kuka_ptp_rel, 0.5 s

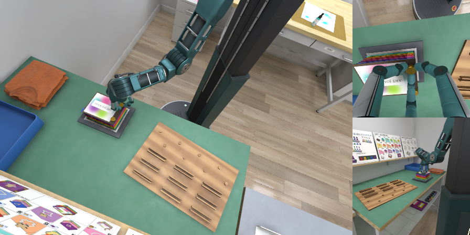R joints -26 21 83 -41 -105 -93, 479 114 99, 0 0 -100, -31 95 0, 17, tips 0 -18 151, 15 8 151, -14 8 151. Torso joints 836. Base. Camera 450 560 863, -25 -39 -89, -96 25 15

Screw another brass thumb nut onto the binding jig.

PTP_REL {A1 2.44, A2 -9.03, A3 13.24, A4 11.87, A5 25.34, A6 -41.07}
GRIP(23.2)
SET_thumb({thumb_x 0.0, thumb_y -5.0, thumb_z 2.4})
SET_index({index_x 5.4, index_y 3.6, index_z 2.5})
SET_middle({middle_x -5.0, middle_y 3.1, middle_z 1.9})
